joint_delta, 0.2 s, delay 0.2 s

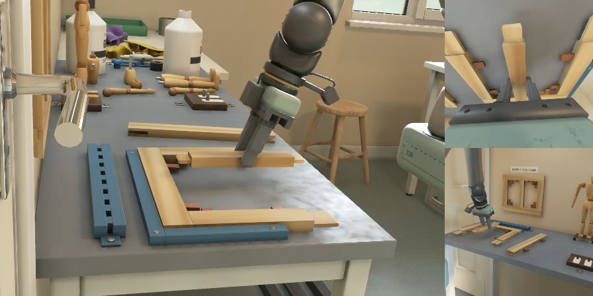R joints 16 29 32 123 -61 21 65, 525 77 835, 35 0 -94, 0 100 0, 29. Torso joints 456. Camera 799 856 1121, -27 -91 -32, -96 26 9

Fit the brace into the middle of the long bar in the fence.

R424529427500419465599490
